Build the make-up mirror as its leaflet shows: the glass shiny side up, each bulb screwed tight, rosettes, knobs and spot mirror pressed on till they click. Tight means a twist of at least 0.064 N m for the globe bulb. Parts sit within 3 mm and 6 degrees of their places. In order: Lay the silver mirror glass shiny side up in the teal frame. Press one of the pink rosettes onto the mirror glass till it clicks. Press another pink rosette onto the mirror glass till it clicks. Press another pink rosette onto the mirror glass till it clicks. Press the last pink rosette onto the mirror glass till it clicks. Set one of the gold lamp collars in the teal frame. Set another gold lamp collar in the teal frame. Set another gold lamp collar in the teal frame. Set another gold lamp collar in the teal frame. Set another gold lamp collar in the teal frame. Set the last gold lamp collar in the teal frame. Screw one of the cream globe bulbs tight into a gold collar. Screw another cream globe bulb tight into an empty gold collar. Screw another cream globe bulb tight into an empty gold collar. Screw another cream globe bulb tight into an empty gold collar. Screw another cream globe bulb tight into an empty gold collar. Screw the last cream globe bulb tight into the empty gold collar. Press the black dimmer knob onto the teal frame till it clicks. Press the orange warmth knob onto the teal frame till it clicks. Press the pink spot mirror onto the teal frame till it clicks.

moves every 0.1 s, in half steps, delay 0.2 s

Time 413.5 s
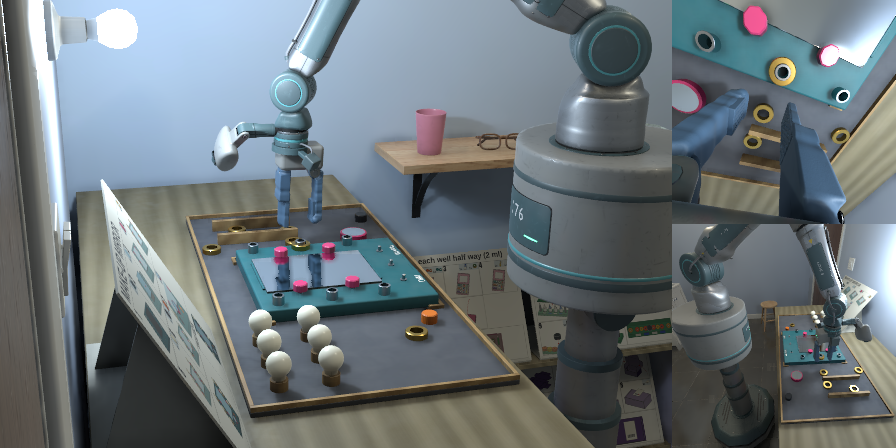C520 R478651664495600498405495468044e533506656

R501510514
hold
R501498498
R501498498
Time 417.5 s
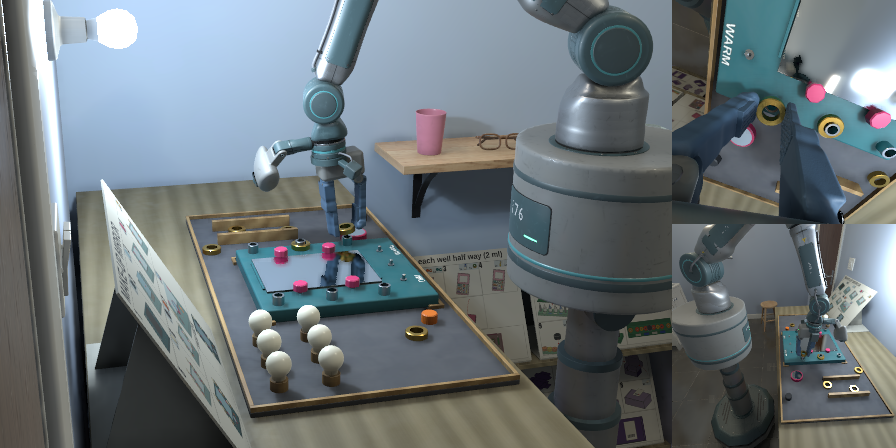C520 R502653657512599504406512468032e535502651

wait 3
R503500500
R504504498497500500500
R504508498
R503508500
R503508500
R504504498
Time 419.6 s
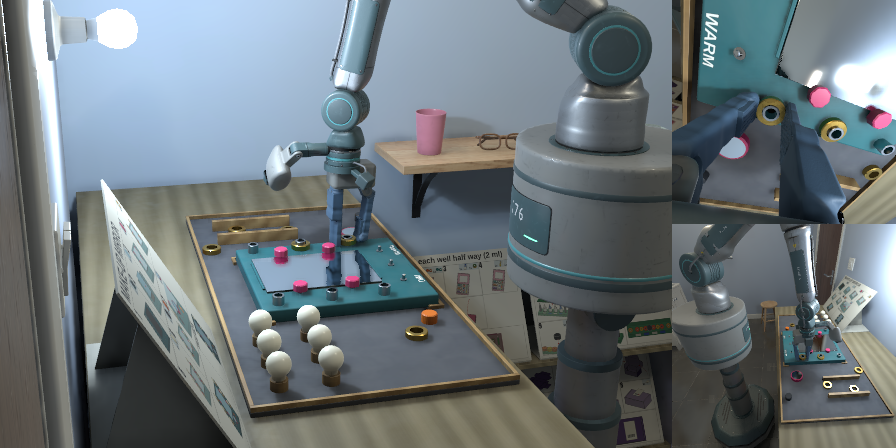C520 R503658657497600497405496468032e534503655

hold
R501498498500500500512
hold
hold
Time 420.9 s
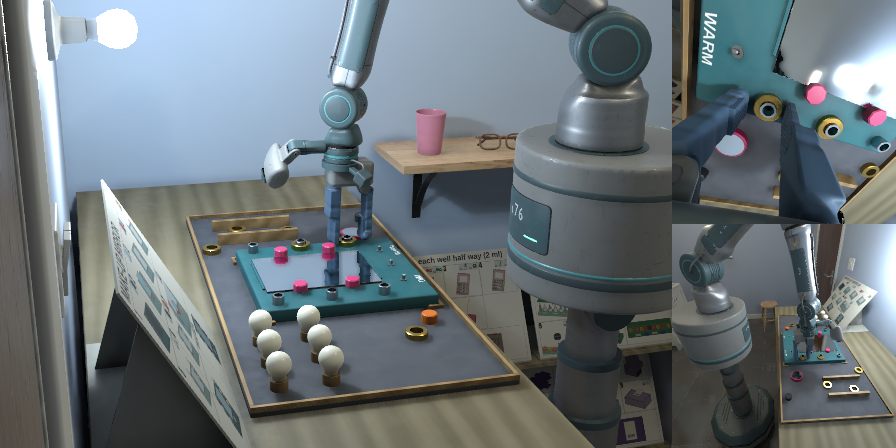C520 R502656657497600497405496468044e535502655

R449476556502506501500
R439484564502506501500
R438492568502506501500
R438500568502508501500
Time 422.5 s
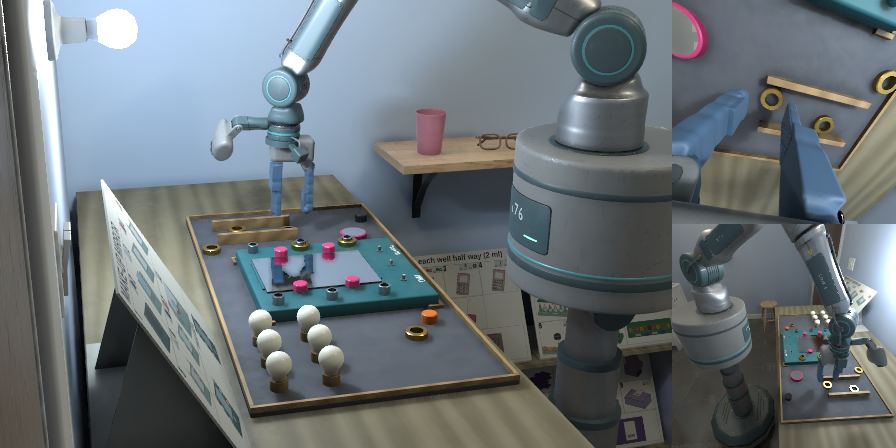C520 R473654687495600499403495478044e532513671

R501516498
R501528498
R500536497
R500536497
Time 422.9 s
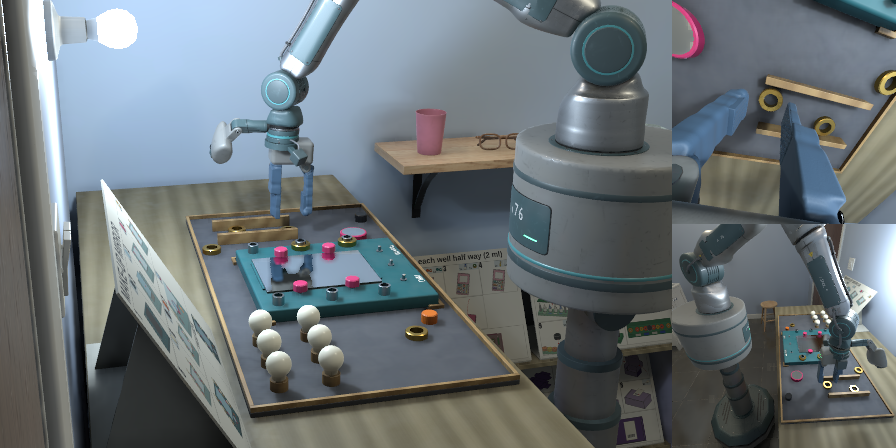C520 R473656687495600499403495478044e531515671

R501528498
R504516498
R501506498
R501500498
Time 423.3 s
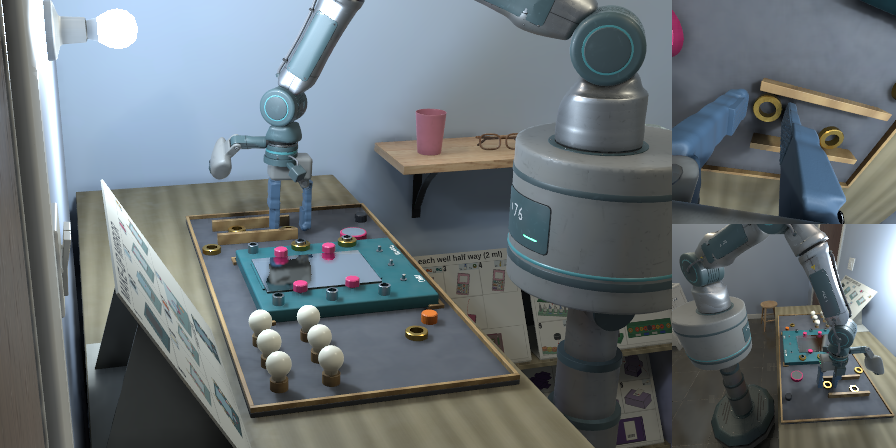C520 R472664687495600499403495478044e528521672

hold
R501500498500500500482
hold
hold
hold
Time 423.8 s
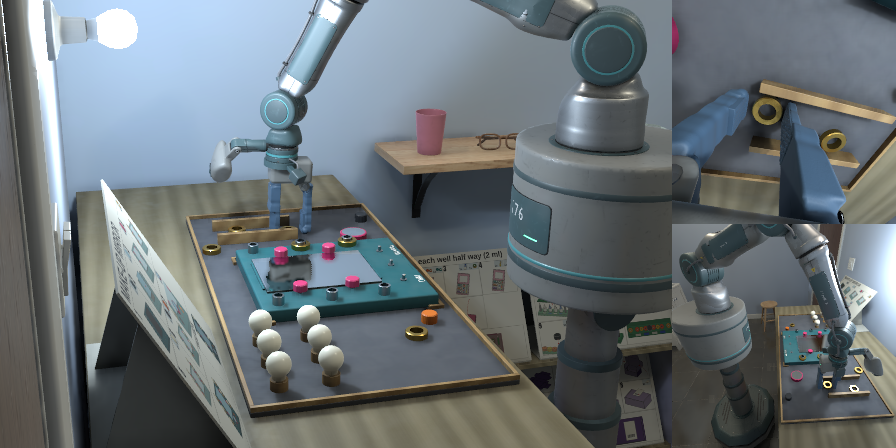C520 R472665687495600499403495478044e528522672

hold
hold
R503498500
R503484500
R503468497
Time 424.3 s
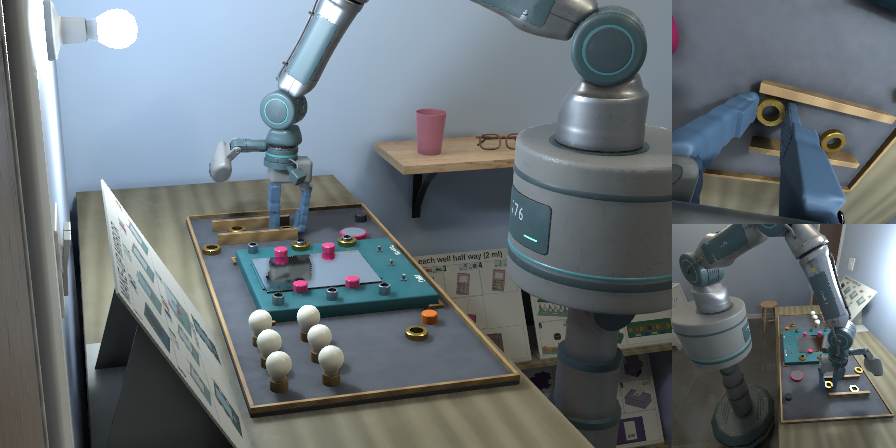C520 R472665687495600499403495478032e528522672

R500444490501500496500
R498432477503498490500
R489440454504496483500
R483458429505496478500
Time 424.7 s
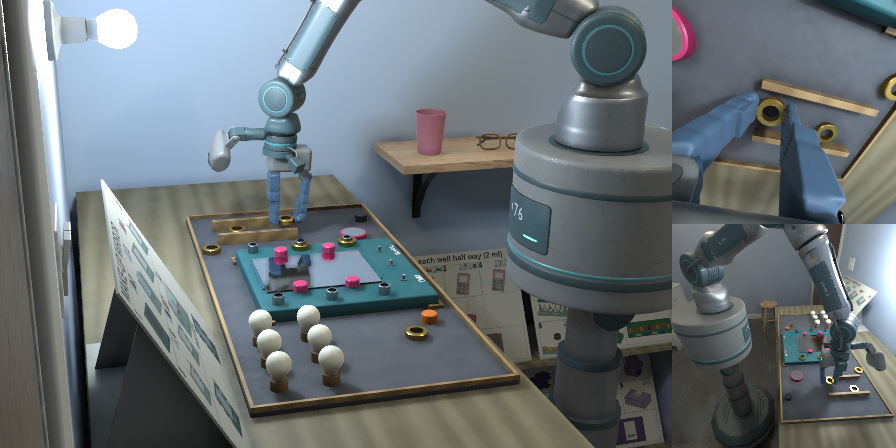C520 R472656686497600500403497478032e529517671

R476476413506494484500
R472486405502494491500
R469496402500494497500
R471504403500494500500
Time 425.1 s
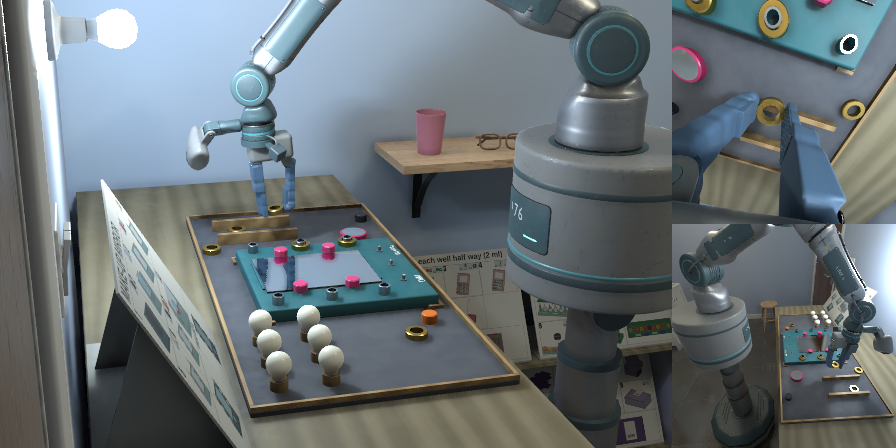C520 R467649670510599504404510474032e528516660

R473512410499494502500
R477516424499494502500
R485514449
R493510474499498502500
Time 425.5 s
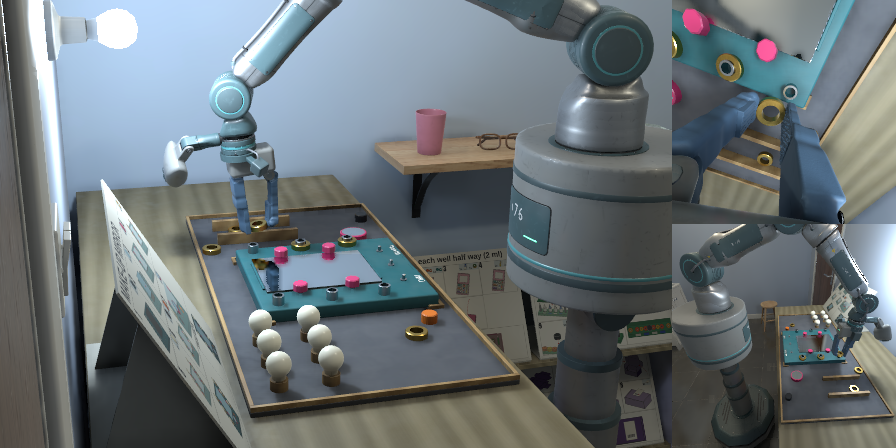C520 R461651650511599504405511470032e524520648

R499504489
hold
hold
hold
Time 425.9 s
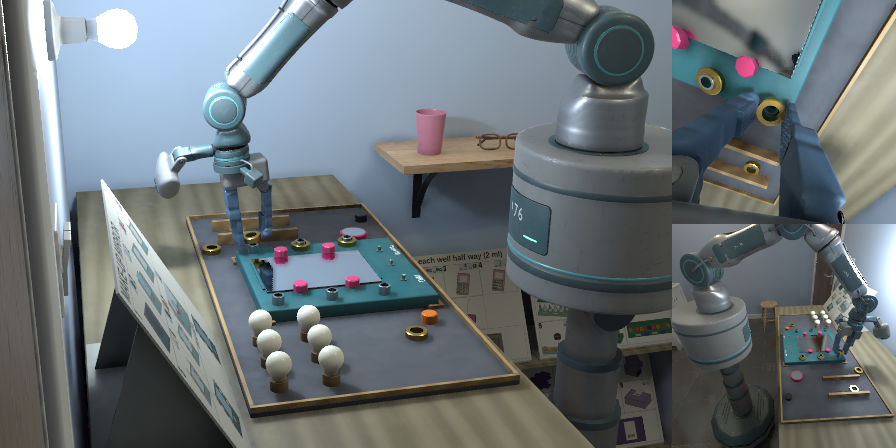C520 R459653645510599504406511468032e523524644

R503498500
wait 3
R503498500
R504504501498500499500
R503508503
R503508503497500500500
R503506500
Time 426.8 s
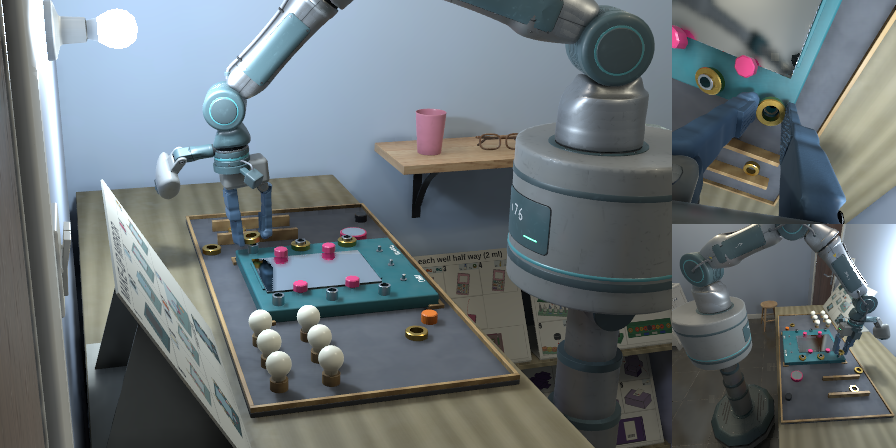C520 R459654645511599503406511468032e522525644

R506504499
R507502498
R508504499499500504500
R508504499497500510500
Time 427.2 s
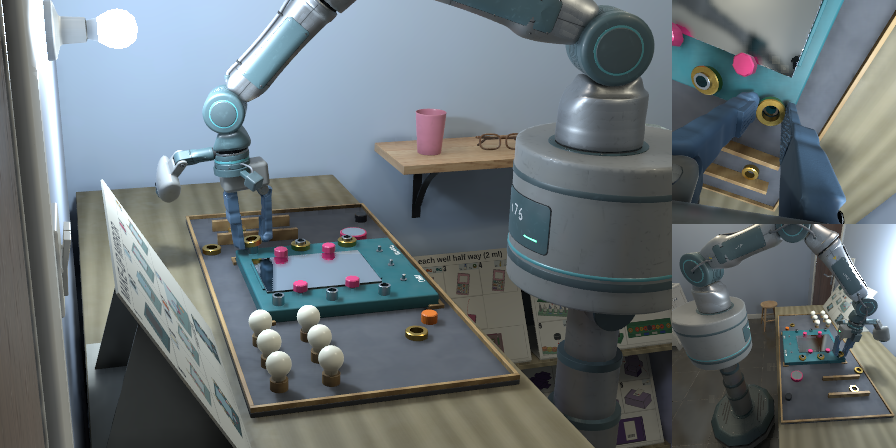C520 R459655646511599502406511468032e522526645

R506504499496500515500
R504506498496500517500
R504512498496500515500
R504516498498500509500
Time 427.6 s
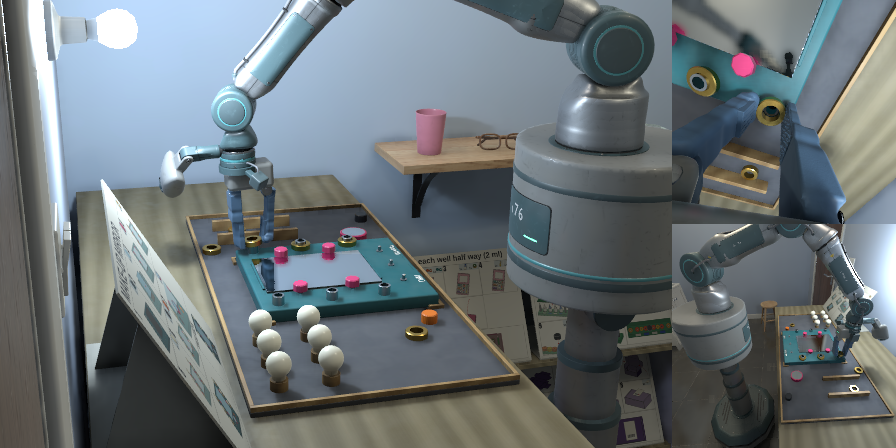C520 R459655646503600500405503468032e523522646

R504518498499500504500
R501506498
R503500500
hold
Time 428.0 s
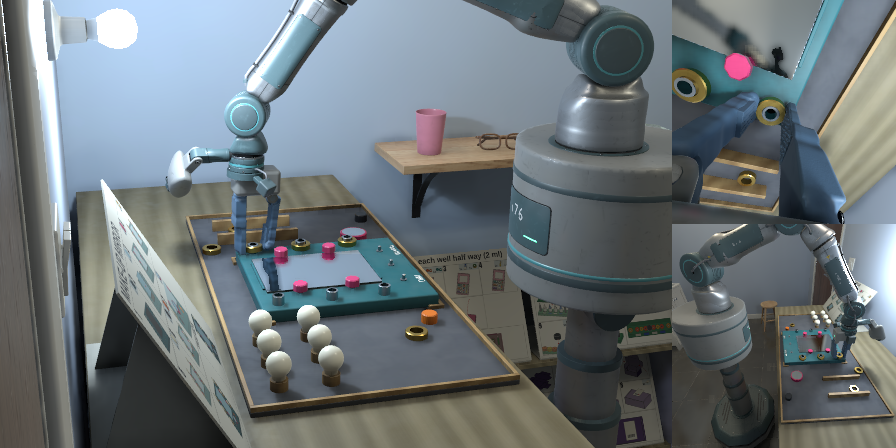C520 R459658646496600497405495468032e524521646

hold
R503500500500500500512
hold
hold
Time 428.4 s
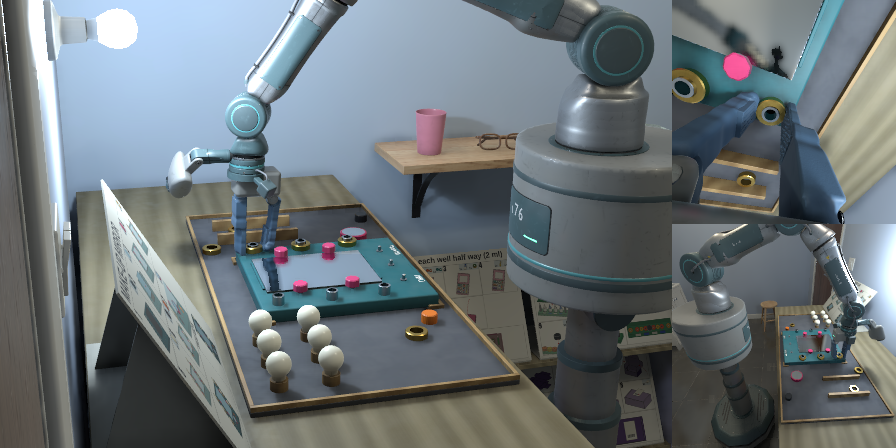C520 R459658646496600497405495468032e524521646

hold
R501498498
R500496497
R497490497
R498480499
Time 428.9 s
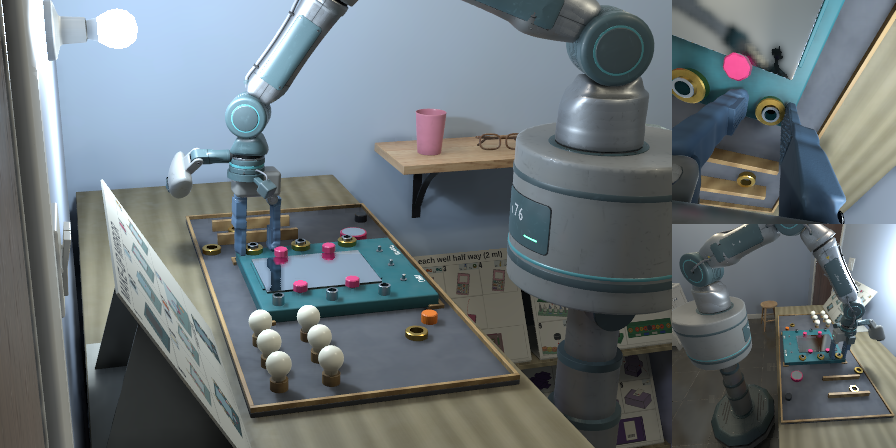C520 R459659646496600497405495468044e524521646

R499470507
R498462522502502501500
R491460542502504501500
R486468564502504501500
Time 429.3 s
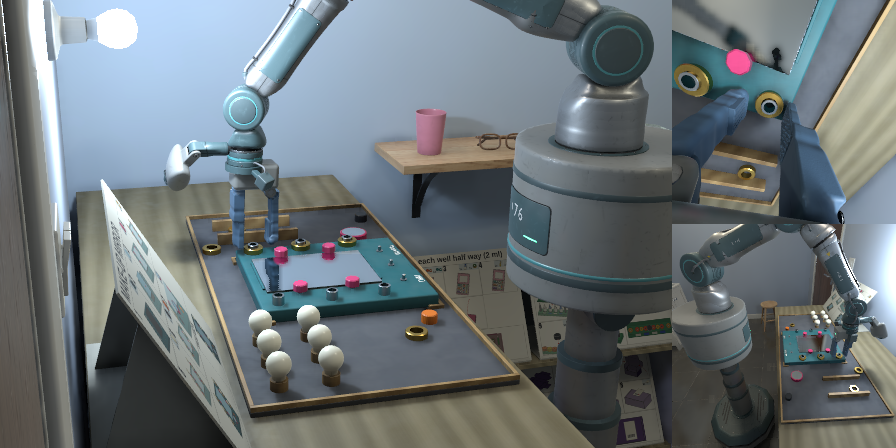C520 R458654647496600497405495468044e525519647

R481480580503506500500
R479490589501506498500
R477496590500506500500
R479502592502506501500
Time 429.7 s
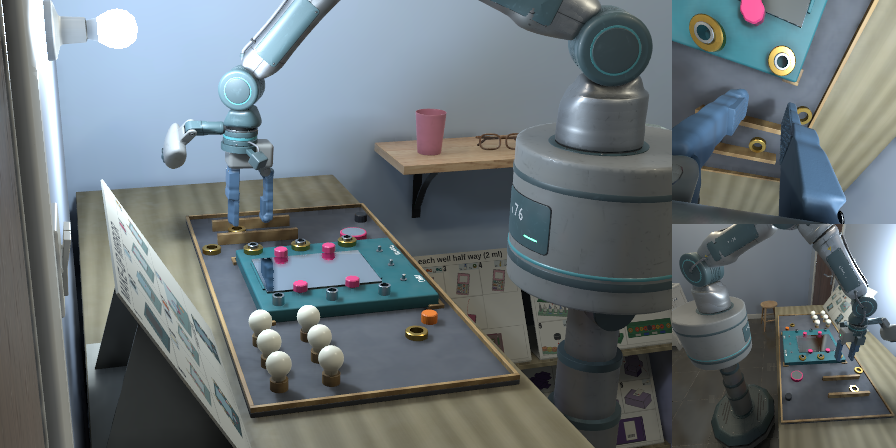C520 R454649662495600499404495472044e526517654

R481508586502506501500
R483514571502506501500
R489518551
R494516526502502501500
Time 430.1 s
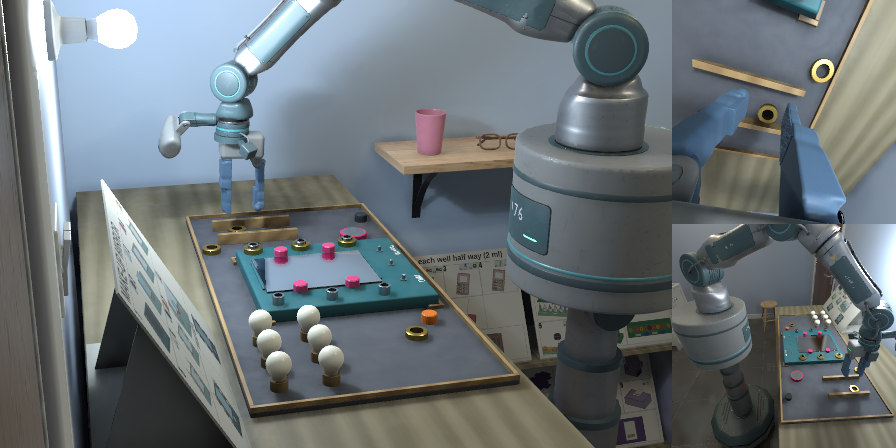C520 R449650681495600499403495476044e525524665

R500508510
R502502501
hold
hold
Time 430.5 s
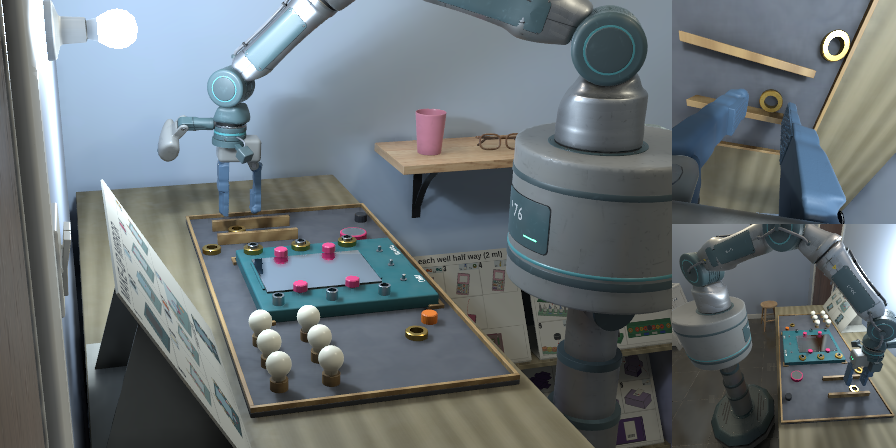C520 R447654687495600499403495478044e523530669

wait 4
R503504500
R501514498
R503528497
R503538497
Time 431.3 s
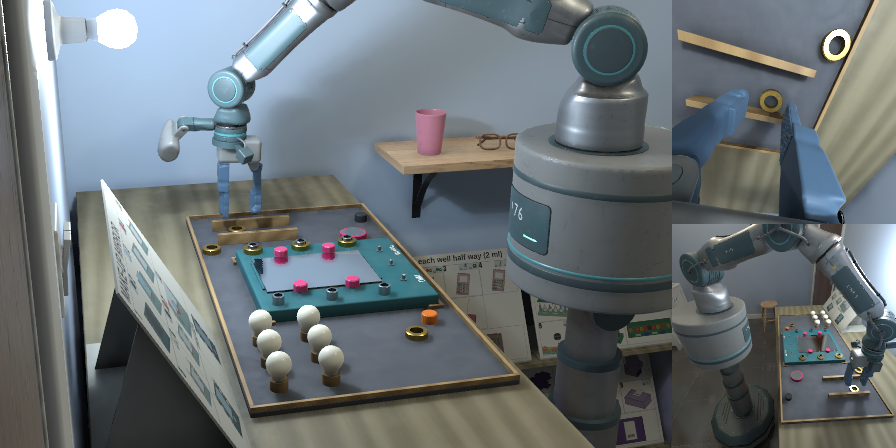C520 R447654687495600499403495478044e523530669

R503534497
R501526498
R501514498
R504508498
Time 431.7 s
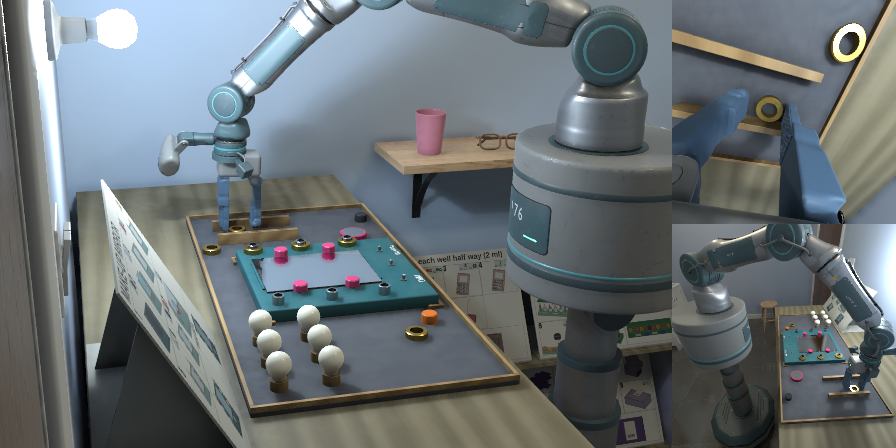C520 R447662686495600499403495478044e522536669

hold
hold
R503498500500500500482
hold
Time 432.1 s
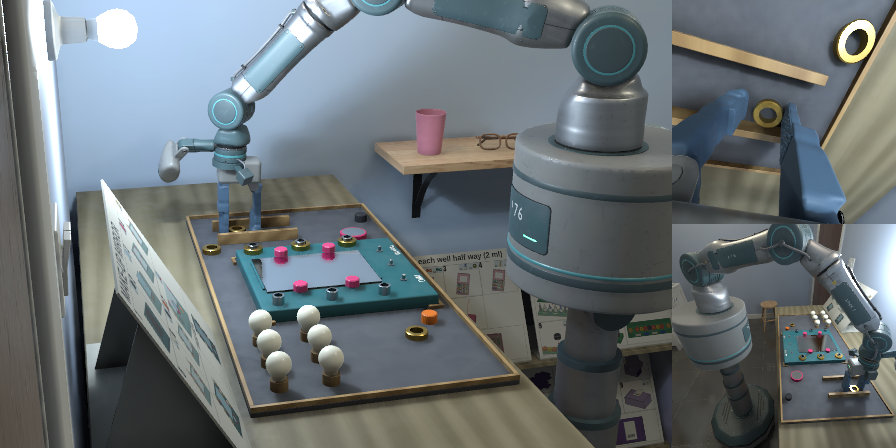C520 R447665686495600499403495478044e521538669

hold
hold
R503496497
R503484497
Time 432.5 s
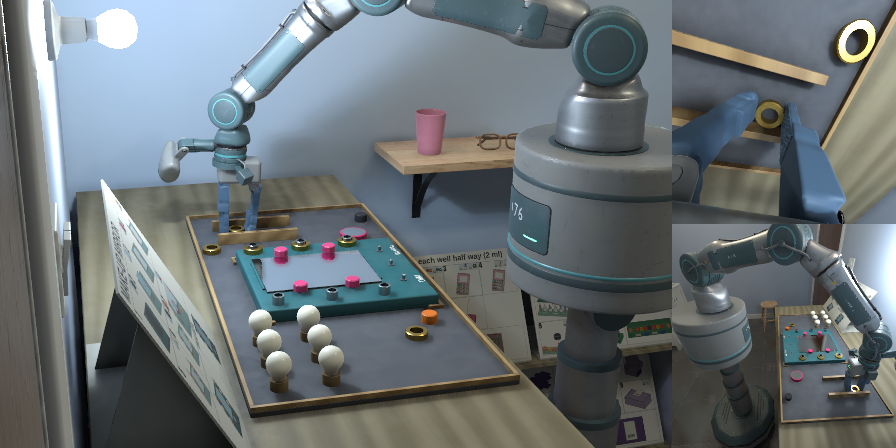C520 R447665686495600499403495478033e521538669

R503466497500500500504
R505444491500500497500
R511434478502500494500
R517440452503500487500
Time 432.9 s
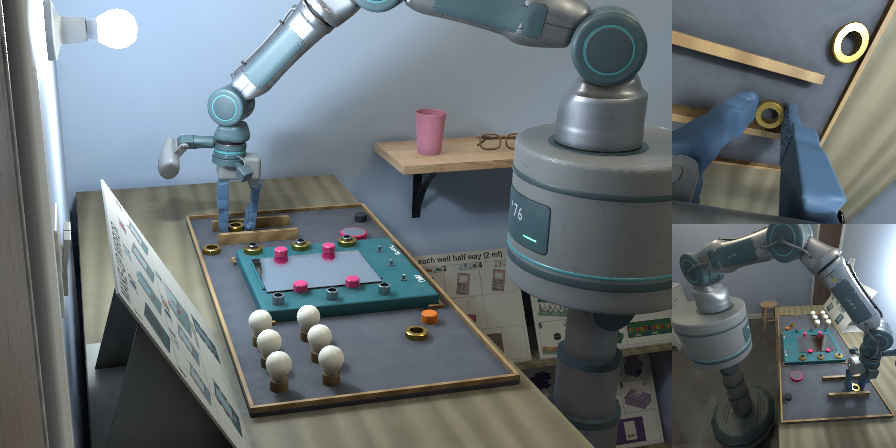C520 R447662686495600499403495478033e522536669

R525456429504500483500
R527470411504500483500
R531480403503500484500
R532484399
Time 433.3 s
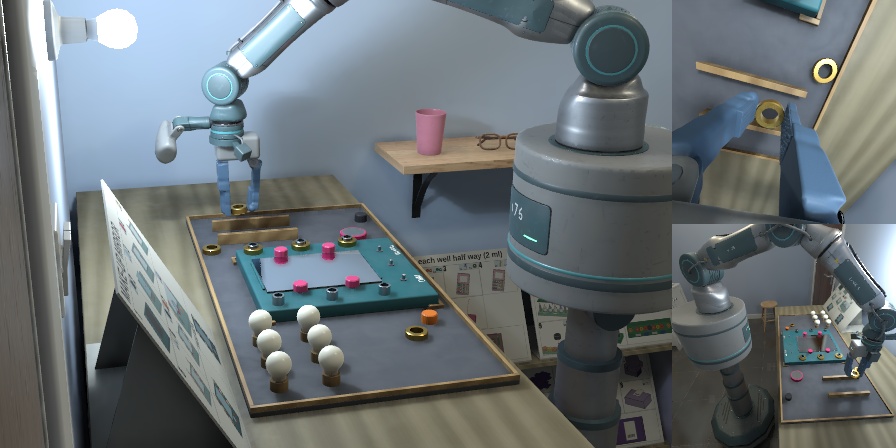C520 R450650677503600501403503478033e523527662

R530488398500500497500
R530490398
R530492398
R527494398
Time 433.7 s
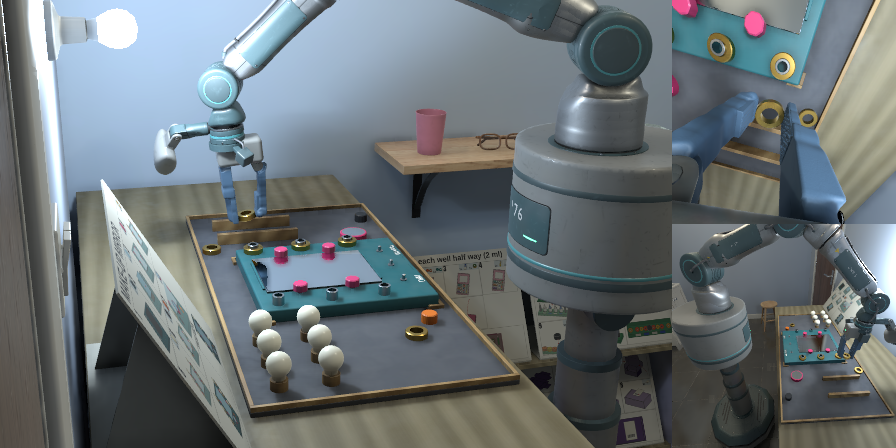C520 R456647655510599503403510478033e524522650

R528496396
R528500396
R528502396
R530506398498500499500
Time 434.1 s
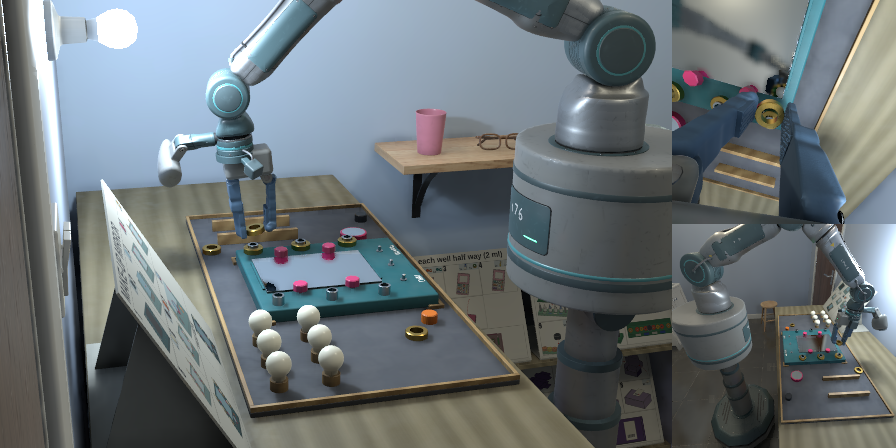C520 R462646633510599503403511478033e526517637

R529506399
R529510399
R529512402
R525516409
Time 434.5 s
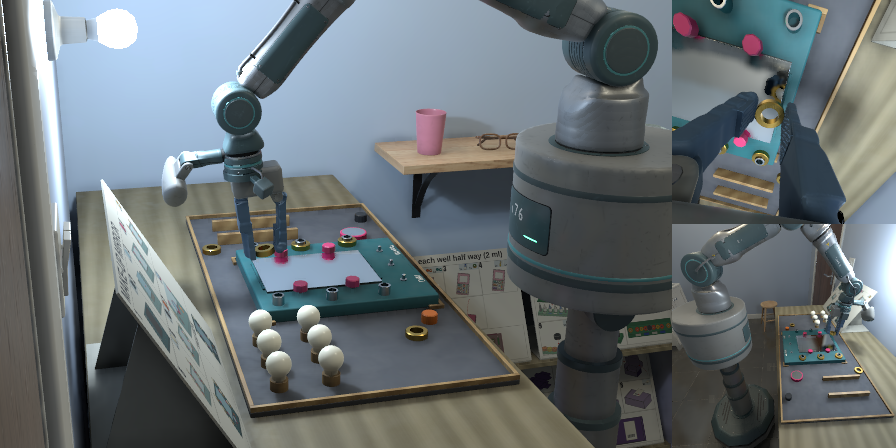C520 R468648611511599503403511478033e528517624

R521516424
R515514450
R509510474
R505504491
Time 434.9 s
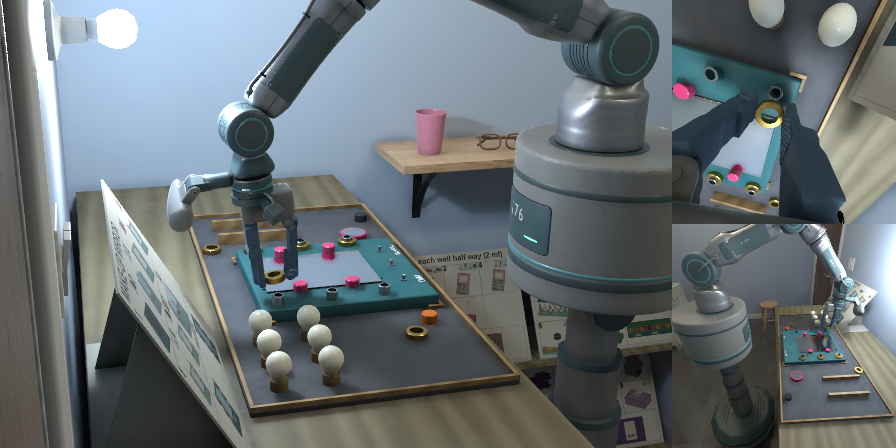C520 R473651591511599503403511478033e530520613

hold
hold
hold
hold
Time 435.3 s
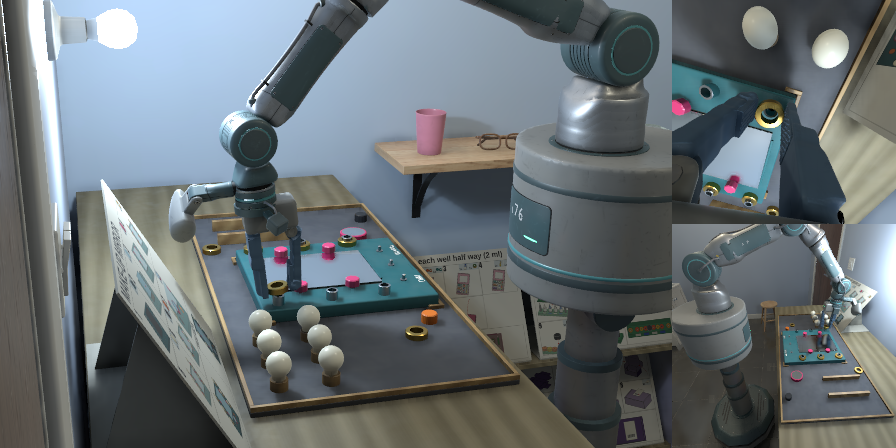C520 R474653588511599503403511478033e530522611

hold
R501498506
hold
hold
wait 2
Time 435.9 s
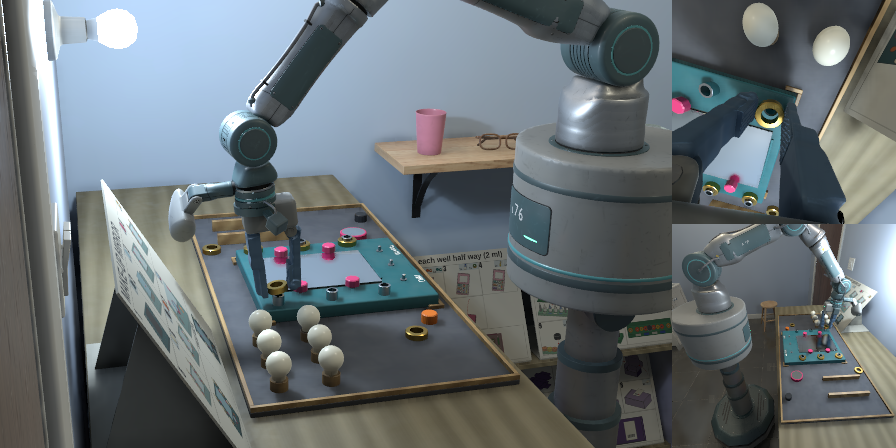C520 R474653588511599503403511478033e530522611

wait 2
R502500501
R502504501
R502508501
R502508501
R504504501
R506502502
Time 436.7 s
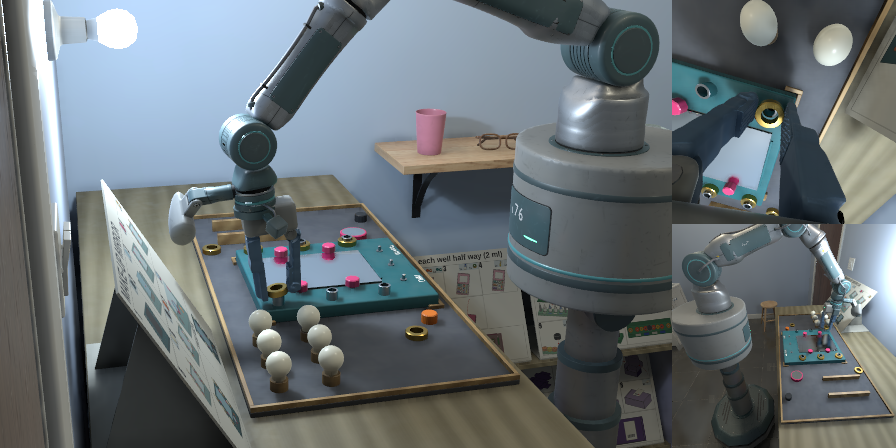C520 R474655588511599503403511478033e530523611

R506500502499500504500
R504500501498500509500
R504498501497500513500
R502498501496500517500
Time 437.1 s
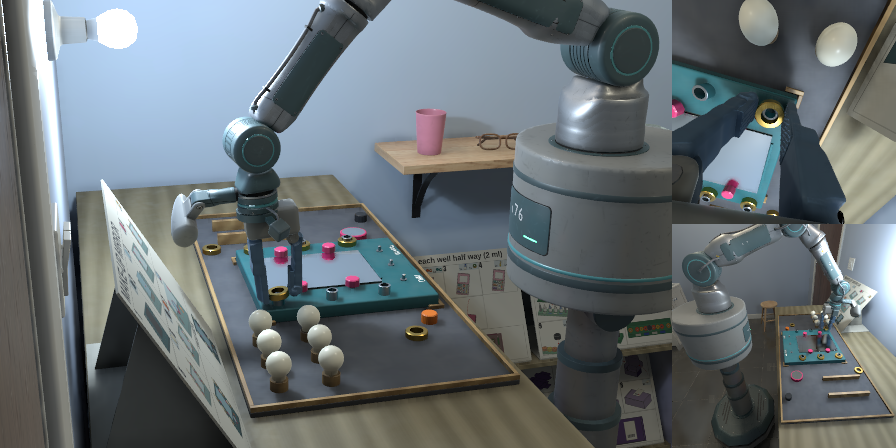C520 R474656588508600502403508478033e530522611

R502500501496500515500
R500504500497500510500
R500508500499500507500
R500508500500500503500
